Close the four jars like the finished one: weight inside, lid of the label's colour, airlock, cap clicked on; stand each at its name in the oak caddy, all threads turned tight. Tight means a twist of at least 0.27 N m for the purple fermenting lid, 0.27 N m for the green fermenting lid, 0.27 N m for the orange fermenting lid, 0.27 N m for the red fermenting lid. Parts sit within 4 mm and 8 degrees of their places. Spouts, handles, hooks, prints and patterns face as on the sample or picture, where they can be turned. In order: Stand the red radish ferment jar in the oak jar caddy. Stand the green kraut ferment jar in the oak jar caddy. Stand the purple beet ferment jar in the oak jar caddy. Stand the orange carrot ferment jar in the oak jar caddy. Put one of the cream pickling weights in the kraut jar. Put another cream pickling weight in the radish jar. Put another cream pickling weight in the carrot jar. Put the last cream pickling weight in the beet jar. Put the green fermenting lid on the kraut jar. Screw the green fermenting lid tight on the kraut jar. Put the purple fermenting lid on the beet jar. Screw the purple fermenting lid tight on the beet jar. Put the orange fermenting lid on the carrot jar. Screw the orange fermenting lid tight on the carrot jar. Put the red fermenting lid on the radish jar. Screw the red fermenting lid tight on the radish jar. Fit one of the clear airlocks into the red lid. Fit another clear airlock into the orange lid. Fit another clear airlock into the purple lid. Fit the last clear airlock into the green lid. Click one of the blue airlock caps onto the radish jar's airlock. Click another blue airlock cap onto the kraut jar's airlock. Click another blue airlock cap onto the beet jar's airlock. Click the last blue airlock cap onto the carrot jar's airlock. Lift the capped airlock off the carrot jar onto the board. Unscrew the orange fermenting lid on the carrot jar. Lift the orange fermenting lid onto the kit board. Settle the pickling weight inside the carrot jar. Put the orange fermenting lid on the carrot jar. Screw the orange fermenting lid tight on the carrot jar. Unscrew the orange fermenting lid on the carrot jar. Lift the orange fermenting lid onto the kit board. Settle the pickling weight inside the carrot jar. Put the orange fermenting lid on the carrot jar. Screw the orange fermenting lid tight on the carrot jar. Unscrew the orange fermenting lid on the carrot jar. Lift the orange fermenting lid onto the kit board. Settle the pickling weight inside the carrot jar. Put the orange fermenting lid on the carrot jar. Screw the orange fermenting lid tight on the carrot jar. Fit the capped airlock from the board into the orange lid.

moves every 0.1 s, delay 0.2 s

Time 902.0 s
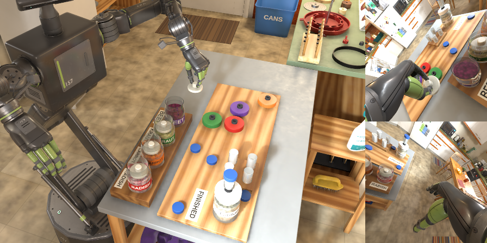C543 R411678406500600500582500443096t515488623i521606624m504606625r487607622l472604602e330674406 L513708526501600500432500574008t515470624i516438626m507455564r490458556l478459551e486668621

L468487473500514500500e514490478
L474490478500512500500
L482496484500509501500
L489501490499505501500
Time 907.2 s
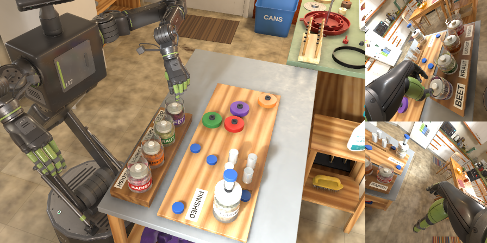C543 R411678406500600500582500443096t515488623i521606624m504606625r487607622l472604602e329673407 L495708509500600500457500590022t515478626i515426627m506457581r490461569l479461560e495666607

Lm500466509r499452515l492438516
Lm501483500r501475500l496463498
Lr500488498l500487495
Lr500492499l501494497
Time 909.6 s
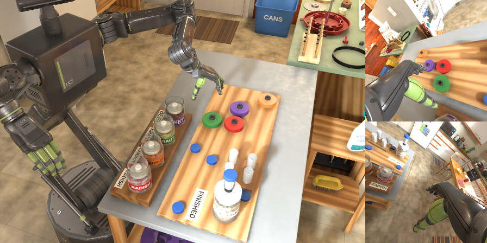C543 R411679405500600500582500443096t515488623i521606624m504606625r487607622l472604602e330674407 L528710511499600500409499458094t515508624i521400626m504398625r488398622l472398604e504659577

L510540502500486500500
L505534502500493500500
L502523501499497499500
L500511501
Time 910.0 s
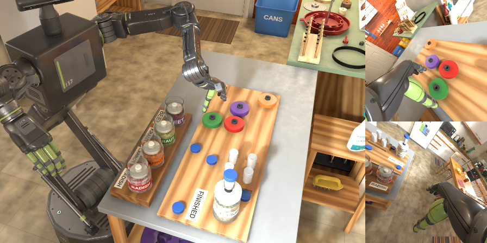C543 R411678405500600500582500443096t515488623i521606624m504606625r487607622l472604602e329673407 L534724512499600501428500430094t515508624i521400626m504398625r488398622l472398604e505659568

L499506501
hold
hold
L500501501
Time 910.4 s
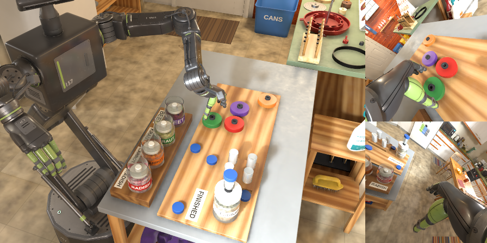C543 R411678405500600500582500443096t515488623i521606624m504606625r487607622l472604602e329673407 L535731512500600500430500428094t515508624i521400626m504398625r488398622l472398604e505663567

L499509501
L498517501
L498520501
L499518501
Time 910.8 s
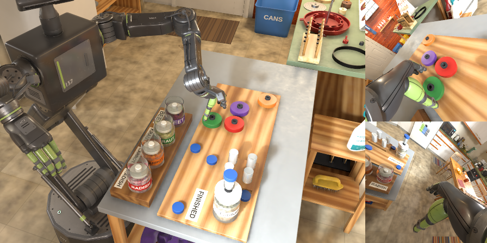C543 R411678405500600500582500443096t515488623i521606624m504606625r487607622l472604602e329673407 L535733512500600500430500429094t515508624i521400626m504398625r488398622l472398604e505664566

L500516501e500506496
L500514501e500504496
L500508501
hold
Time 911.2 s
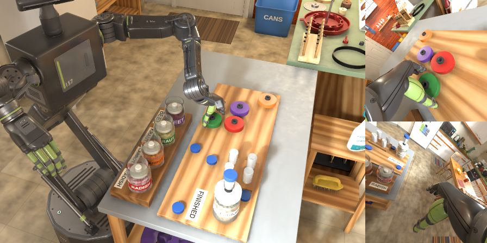C543 R411678405500600500582500443096t515488623i521606624m504606625r487607622l472604602e329673407 L535741512500600500430500429094t515508624i521400626m504398625r488398622l472398604e505668565

hold
hold
Lt500488500i500507499m500511500r500512500l500509504
hold
Lt500490500i500508499m500511500r500510500l500508504
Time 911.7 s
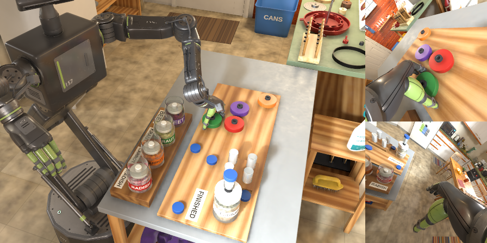C543 R411678405500600500582500443096t515488623i521606624m504606625r487607622l472604602e329673407 L535743512500600500430500429094t515508624i521400626m504398625r488398622l472398604e505669564

Lt500501500i500502500m500500499
Lt500491500i500503500m500502499r500503500l500504501
Lt501471498i500512500m500507499
Lt503454491i500522499m500513499r500506500
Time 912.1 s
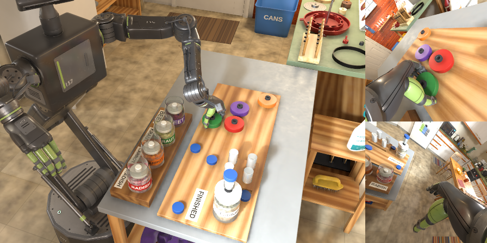C543 R411678405500600500582500443096t515488623i521606624m504606625r487607622l472604602e329673407 L535743512500600500430500429075t515499624i521409626m504407625r488410622l472408608e505669564

Lt503453490i500524499m500514500r500507500
L499492501t501459492i499522498m501515499l499498499
L499480501t500469495i499517499m501512499r501505500l499499499
L498464500t498477498i500513500m501510500r501503500
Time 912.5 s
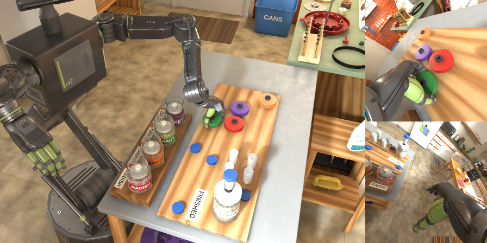C543 R411678405500600500582500443096t515488623i521606624m504606625r487607622l472604602e329673407 L535743512500600500430500429070t517493625i521410626m504407625r487410622l473414610e505669564

L494452498t498484499i500509500m500507500
L487446494t498488499i500506500m500506500r501502500e496469498
L478447488t498491500i499504500m500505500r500501500e492457489
L468455481t499491500r500502500e487451479
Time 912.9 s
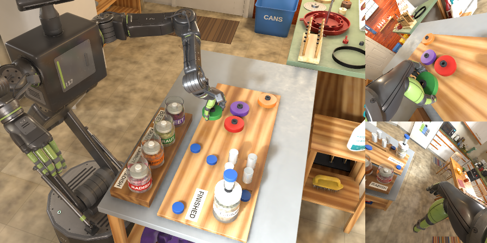C543 R411678405500600500582500443096t515488623i521606624m504606625r487607622l472604602e329673407 L534730511500600500430500429071t515495625i521411625m504407625r487410622l473417611e505663566

L460464476t499492500i500503500e484455471
L455475473t500488500i500505500e482464467
L452483472t500485500i500506500m500506500r501503500e479469463
L451488471e478475462
